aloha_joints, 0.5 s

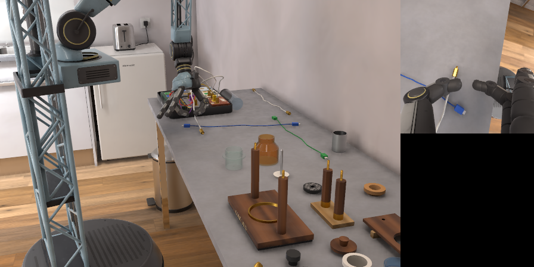R joints 10 43 14 137 -80 40 -99, 452 -111 76, -9 -50 -86, -99 1 10, 20, tips 0 -23 158, 30 113 166, 0 21 160, -30 125 157. Torso joints 575. Base. Camera -250 -1659 599, 41 85 -33, 90 -44 -3
[0.166, 0.757, 0.248, 2.387, -1.398, 0.701, -1.736, 0.13, 0.000, -0.023, 0.158, 0.030, 0.113, 0.166, 0.000, 0.021, 0.160, -0.030, 0.125, 0.157, 0.575, 0.000, 0.000, 0.000]

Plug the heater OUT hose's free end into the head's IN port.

[0.136, 0.805, 0.210, 2.378, -1.651, 0.685, -1.716, 0.13, 0.000, -0.022, 0.158, 0.030, 0.119, 0.161, 0.000, 0.021, 0.160, -0.030, 0.124, 0.158, 0.574, 0.000, 0.000, 0.000]
